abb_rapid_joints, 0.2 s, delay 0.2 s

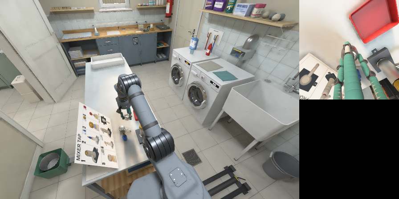R joints -10 1 56 80 -14 52 -10, 652 97 932, -1 0 -100, 9 -100 0, 54. Torso joints 858. Base. Camera 18 140 1697, 68 -26 -69, -35 -94 0
MoveAbsJ [-10.0,1.0,55.5,80.1,-13.8,52.3,-9.8], vmax, fine, tool0;
g_MoveTo 54.1;
Set_torso [858.2];
Set_base [0.0,0.0,0.0];

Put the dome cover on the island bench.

MoveAbsJ [-11.0,1.6,65.0,71.3,-13.2,50.2,-3.8], vmax, fine, tool0;
g_MoveTo 45.9;
Set_base [0.0,0.1,0.0];
